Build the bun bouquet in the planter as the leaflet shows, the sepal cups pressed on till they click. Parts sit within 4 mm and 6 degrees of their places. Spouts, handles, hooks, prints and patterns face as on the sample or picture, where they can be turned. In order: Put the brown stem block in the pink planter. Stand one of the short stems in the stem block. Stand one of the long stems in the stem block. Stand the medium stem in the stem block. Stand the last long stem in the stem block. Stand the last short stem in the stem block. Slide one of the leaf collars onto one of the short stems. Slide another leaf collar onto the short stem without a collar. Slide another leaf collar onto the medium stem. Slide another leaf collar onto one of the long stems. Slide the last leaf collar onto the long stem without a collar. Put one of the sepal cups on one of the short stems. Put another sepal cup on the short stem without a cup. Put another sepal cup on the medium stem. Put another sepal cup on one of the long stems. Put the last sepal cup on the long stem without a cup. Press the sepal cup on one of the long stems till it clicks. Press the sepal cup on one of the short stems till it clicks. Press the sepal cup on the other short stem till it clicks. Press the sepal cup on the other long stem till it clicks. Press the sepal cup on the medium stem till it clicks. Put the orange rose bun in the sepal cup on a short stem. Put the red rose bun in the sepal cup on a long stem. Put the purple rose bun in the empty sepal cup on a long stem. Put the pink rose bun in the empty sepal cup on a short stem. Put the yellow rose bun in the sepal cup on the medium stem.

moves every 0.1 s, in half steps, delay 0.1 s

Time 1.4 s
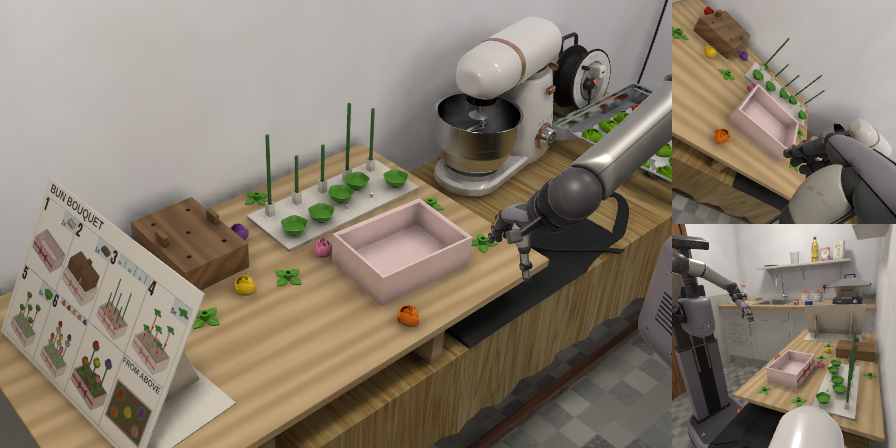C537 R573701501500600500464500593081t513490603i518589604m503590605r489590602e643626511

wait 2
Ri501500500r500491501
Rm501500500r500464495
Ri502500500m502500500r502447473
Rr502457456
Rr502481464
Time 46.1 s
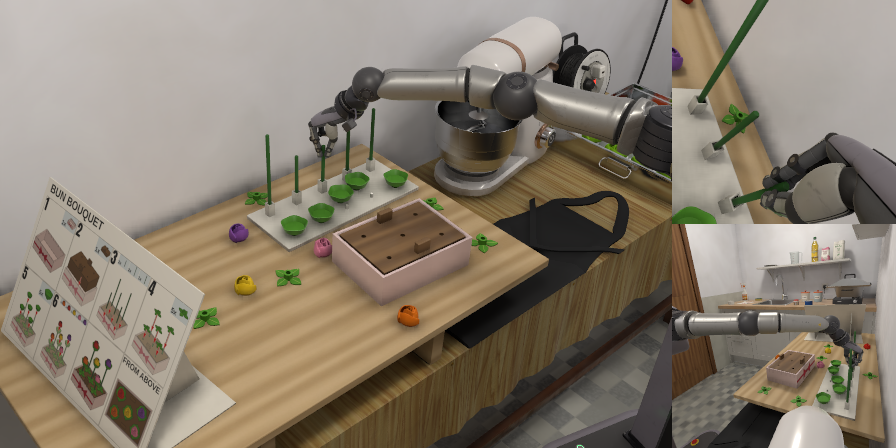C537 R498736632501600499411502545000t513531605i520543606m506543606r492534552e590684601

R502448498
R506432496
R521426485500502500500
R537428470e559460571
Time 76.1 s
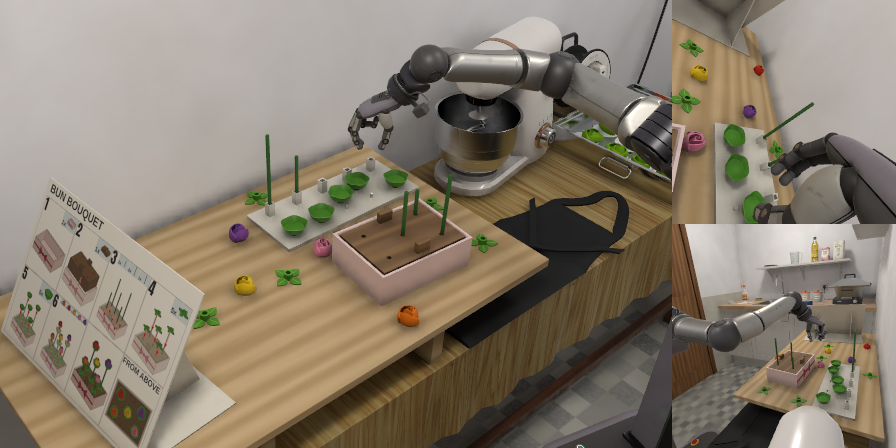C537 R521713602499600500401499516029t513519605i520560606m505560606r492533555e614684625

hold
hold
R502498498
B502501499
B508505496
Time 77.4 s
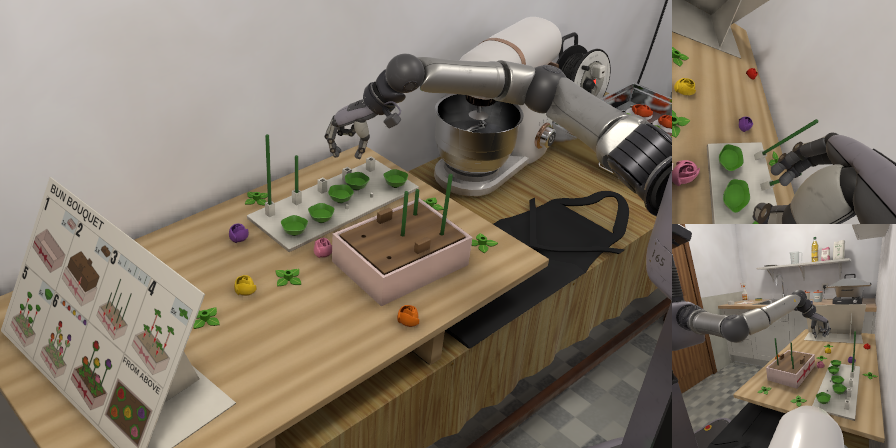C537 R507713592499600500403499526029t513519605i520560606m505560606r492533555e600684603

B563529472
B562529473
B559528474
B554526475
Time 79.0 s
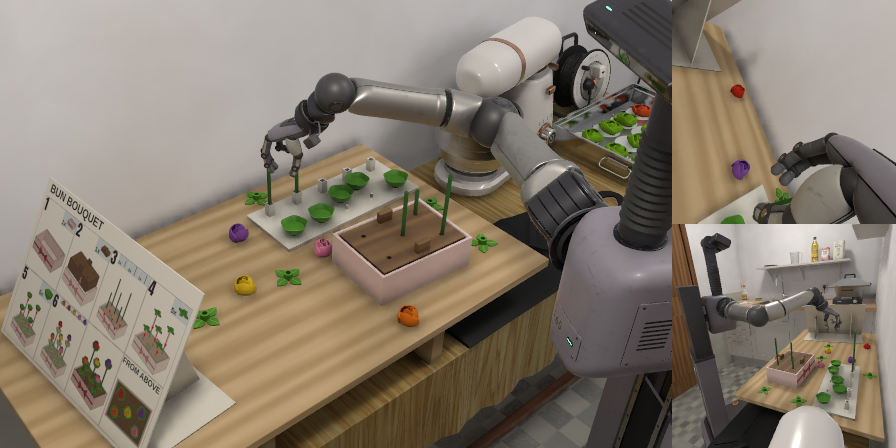C537 R479713577500600500409499541029t513519605i520560606m505560606r492533555e575684575

R490464544500502500500
R481460571500504500500
R473462597
R469470613500504500500
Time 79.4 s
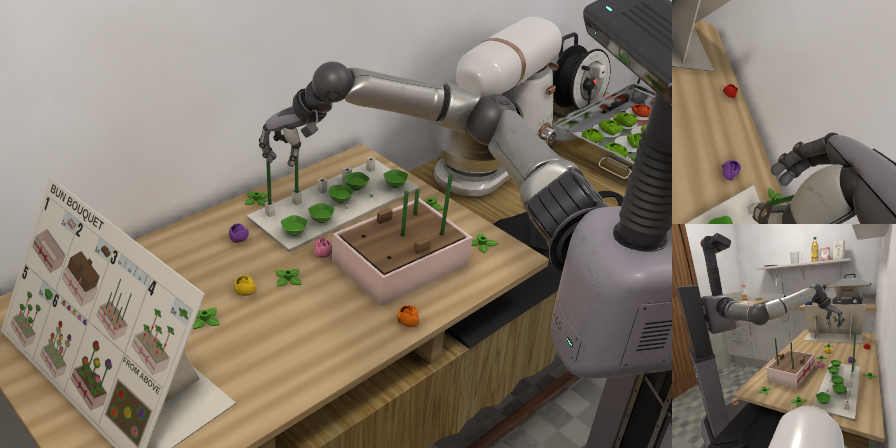C537 R478708585500600500409500542029t513519605i520560606m505560606r492533555e571680574

R468482617500504500500
R471492611
R478504585502504500500
R485510557
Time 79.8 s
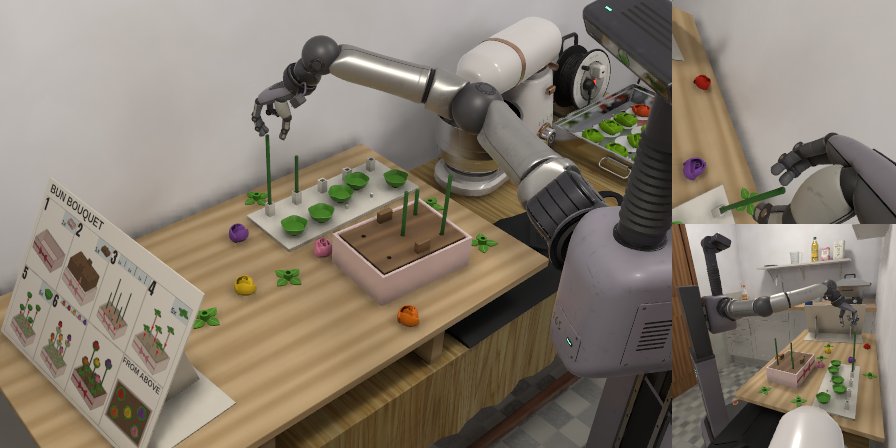C537 R473706603501600499410501544029t513519605i520560606m505560606r492533555e562673569

R495510530
hold
hold
hold
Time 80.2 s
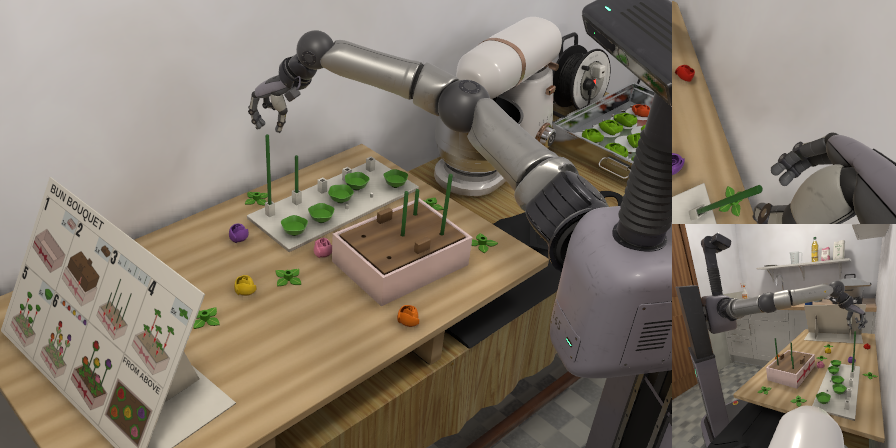C537 R471707608500600500411500545029t513519605i520560606m505560606r492533555e560673568

hold
hold
R496508494502500500500t500505500i500494500m500495500
R492520490504500500500t500506500m500494500
R492534490i500493500m500494500
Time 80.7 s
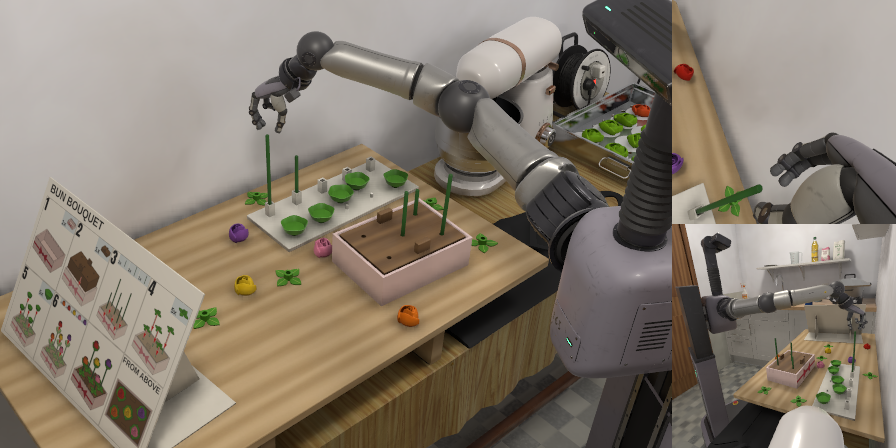C537 R471708608500600501411500545021t513522605i520556606m505556606r492533555e559673568

R496542492t500505500i500493500m500494500
R500540494t500504500i500493500m500494500
R502534496t500504500i500493500m500494500
R502522498t500505500i500493500m500494500
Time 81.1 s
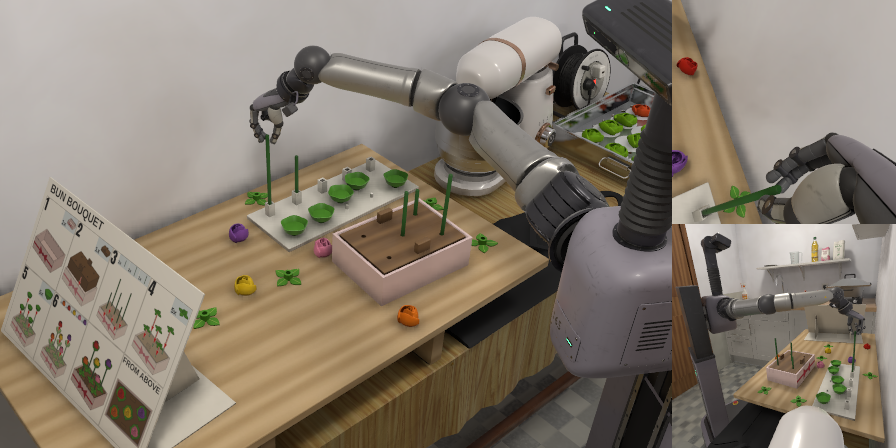C537 R470715607500600502411500545009t513527605i520548606m505549606r492533555e560675568

Rt500505500i500494499m500494499
Rt500505500m500494499
Rt500502499m500499499
Rt500505498i499497499m500498499r500500499
Rr500500498
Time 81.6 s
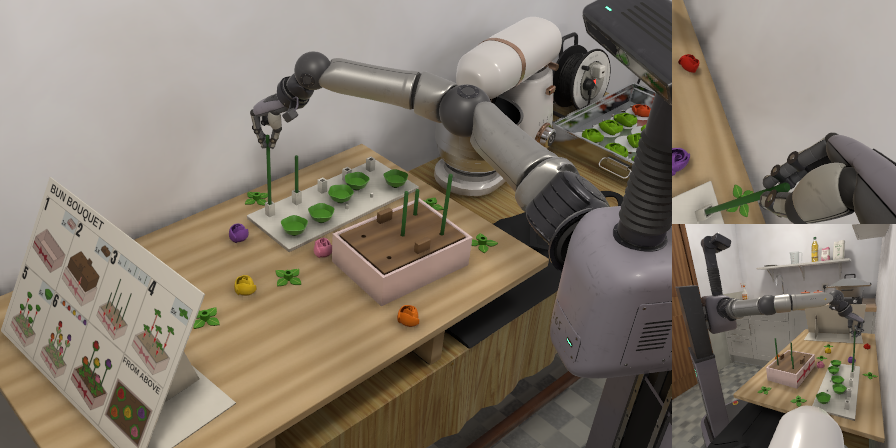C537 R470716607500600502411499545000t513531604i520543605m505545605r492533555e560675569

Rm500497499
Rt500505499i499497499r500500498
hold
hold
Rr500501499
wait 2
R500484496
R500468496
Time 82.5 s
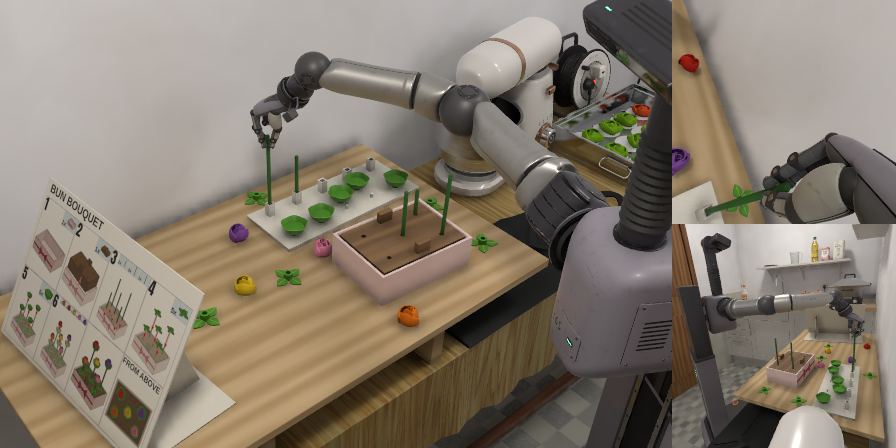C537 R470716607500600502411499545000t513531605i520542605m506545606r492534552e560675569

R500446496
R502428496
R504408490
R511396480
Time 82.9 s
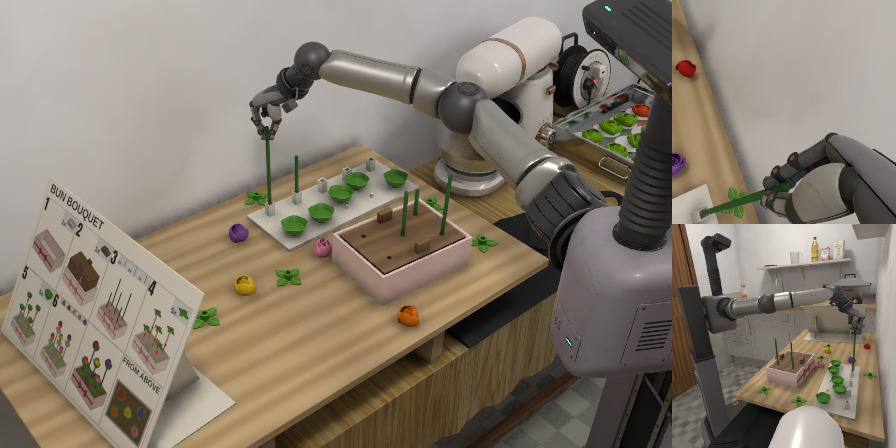C537 R470708607500600502411499545000t513531605i520542605m506545606r492534552e559672568

R520398461
R531414439
R544444418
R553474398
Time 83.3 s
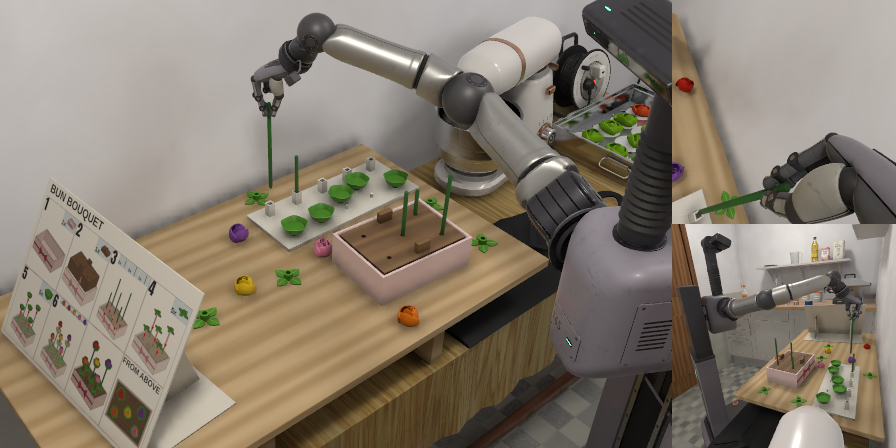C537 R473693601500600502411499545000t513531605i520542605m506545606r492534552e564669569

R557506387
R558528383
R556546384498500500500
R551552392
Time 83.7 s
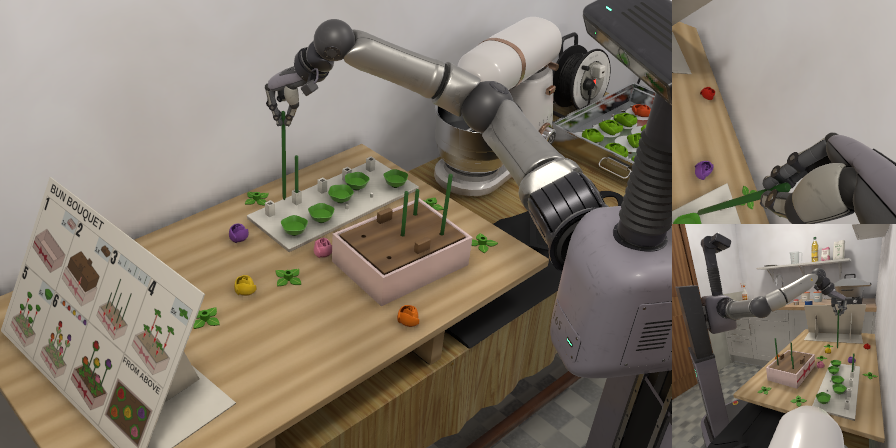C537 R482694584500600502411499545000t513531605i520542605m506545606r492534552e573680574

R542548414
R531538437
R520524463
hold
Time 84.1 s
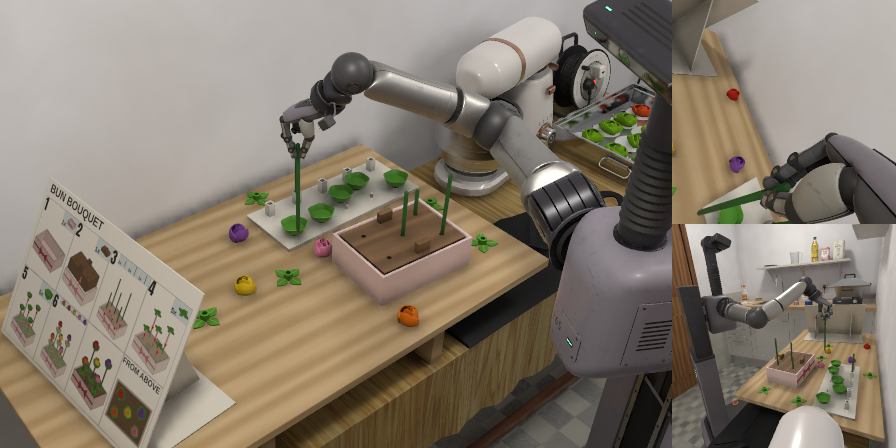C537 R488702571500600501411499545000t513531605i520542605m506545606r492534552e577688575

hold
hold
hold
B500500499
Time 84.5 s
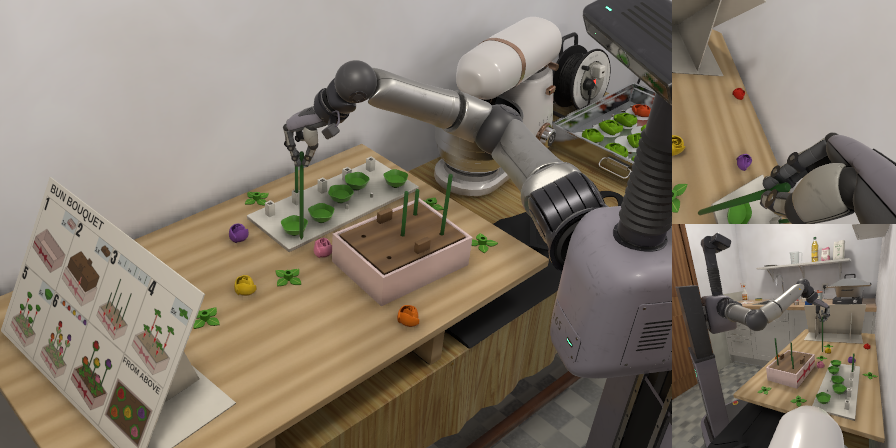C537 R489703570500600501411500545000t513531605i520542605m506545606r492534552e577688575

B499501490
B497502473
B495504455
B494505443
